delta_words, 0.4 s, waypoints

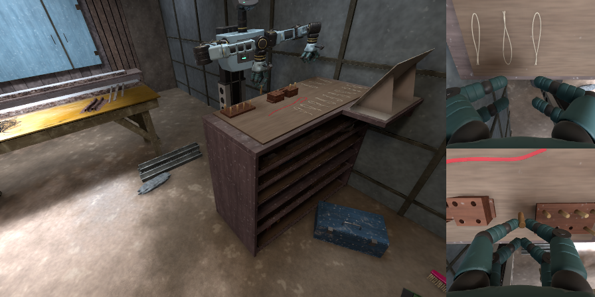R 178 388 1175, -1 100 0, -83 -1 -56, 6, tips 19 -9 130, 19 13 130, -19 5 130, -19 -5 131. L 577 378 1521, 0 100 0, -84 0 -55, 34, tips 19 25 109, 19 -25 110, -19 -25 110, -19 25 110. Base. Camera 1403, -5 57 82, 100 8 0

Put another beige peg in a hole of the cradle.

R right 113 down 4 away 54 tipright 1 close 6t500509496i500486494m500485493r500515493 L right 1 tipaway 0 open 1t500500500i500500500m500500500r500500500 B500500500
